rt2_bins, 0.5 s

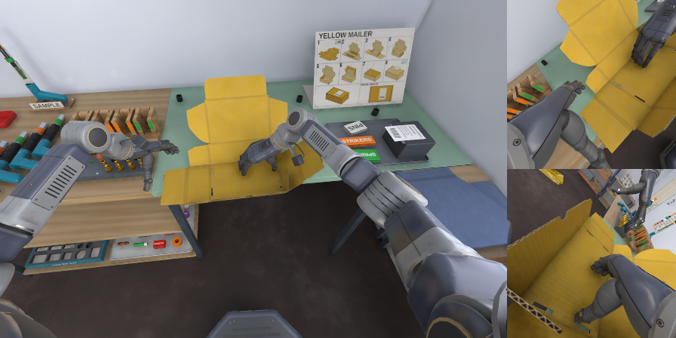R 597 -41 776, 11 3 -99, -10 100 2, 91, tips 15 -8 124, 21 99 125, 4 97 125, -12 99 122, -28 99 105. L 546 250 851, -18 -20 -96, -95 28 12, 96, tips 15 36 108, 21 -129 108, 4 -127 111, -13 -126 109, -29 -119 90. Base. Camera 105 -2 1400, 62 -3 -78, -4 -100 0

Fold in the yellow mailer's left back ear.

0 128 128 128 128 128 128 54 128 128 128 128 128 128 128 128 128 128 128 128 128 128 128 160 127 95 128 128 128 0 128 128 128 128 128 128 128 128 128 128 126 126 127 126 126 128 128 128
